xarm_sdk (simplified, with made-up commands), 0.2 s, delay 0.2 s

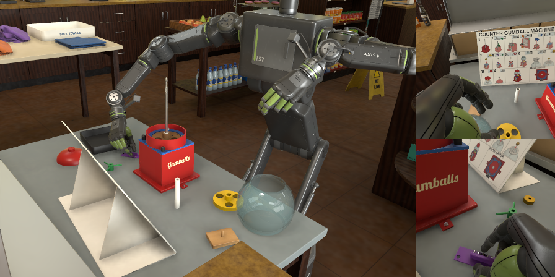R 416 -403 22, -21 43 -88, 91 42 -2, 9, tips 15 30 124, 16 64 125, 6 44 68, -10 41 61, -22 40 55. L 379 145 342, -1 -51 -86, -100 1 1, 31, tips 15 -24 124, 23 -69 125, 6 -70 125, -10 -40 66, -21 -39 59. Base. Camera 1319 616 722, -73 -53 -43, -60 80 5
right.set_servo_cartesian([416.3, -402.9, 22.4, -178.9, -28.7, 114.2])
right.set_gripper_position(83)
right.move_thumb(15.1, 29.7, 124.3)
right.move_index(15.6, 64.3, 125.3)
right.move_middle(6.5, 43.7, 68.5)
right.move_ring(-9.9, 41.1, 61.2)
right.move_little(-21.7, 39.8, 55.1)
left.set_servo_cartesian([378.8, 145.3, 342.5, 179.6, -30.5, -90.2])
left.set_gripper_position(272)
left.move_thumb(14.7, -23.8, 123.8)
left.move_index(23.3, -69.3, 125.2)
left.move_middle(6.4, -69.7, 124.8)
left.move_ring(-9.6, -40.3, 66.1)
left.move_little(-21.1, -38.8, 59.2)
base.move(0.0, 0.0, 0.0)

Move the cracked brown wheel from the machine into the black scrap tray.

right.set_servo_cartesian([423.2, -386.6, 92.1, -179.6, -29.0, 105.3])
right.set_gripper_position(221)
right.move_thumb(14.4, 18.8, 124.2)
right.move_index(15.0, 74.3, 125.7)
right.move_middle(6.5, 43.5, 74.0)
right.move_ring(-9.9, 40.9, 64.1)
right.move_little(-21.5, 39.7, 56.9)
left.set_servo_cartesian([378.6, 145.0, 342.7, 179.7, -30.5, -90.2])
left.move_thumb(14.3, -23.9, 123.8)
left.move_index(23.3, -69.8, 125.2)
left.move_ring(-9.6, -40.3, 66.2)
left.move_little(-20.9, -38.8, 59.2)
base.move(-0.1, 0.1, 0.0)
